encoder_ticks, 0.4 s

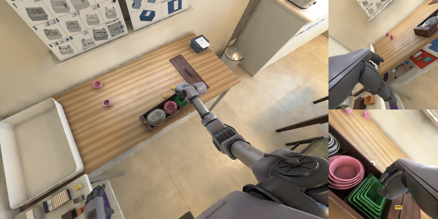R joints 15 14 67 26 -48 -25, 546 -370 869, 0 -3 -100, 97 22 -1, 14, tips 15 32 124, 22 62 125, 5 59 124, -11 40 64, -27 38 58. L joints -52 0 139 0 -43 0, 224 271 1000, 12 0 -99, -99 0 -12, 96, tips 15 12 123, 26 -105 124, 5 -106 125, -16 -106 122, -40 -102 103. Torso joints 643. Base. Head -31 68. Camera 209 -30 1731, 33 -20 -92, -52 -85 0
2220,2205,2805,2347,1505,1767,14,15,32,124,22,62,125,5,59,124,-11,40,64,-27,38,58,1461,2050,3624,2048,1561,2049,96,15,12,123,26,-105,124,5,-106,125,-16,-106,122,-40,-102,103,643,0,0,2048,1691,2817

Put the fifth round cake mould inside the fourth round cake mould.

2156,2225,2920,2429,1564,1748,15,15,31,124,22,61,125,5,62,125,-12,40,66,-27,38,59,1461,2051,3625,2048,1561,2050,96,15,12,123,26,-105,124,5,-106,125,-16,-106,122,-40,-102,103,642,0,0,2048,1693,2817
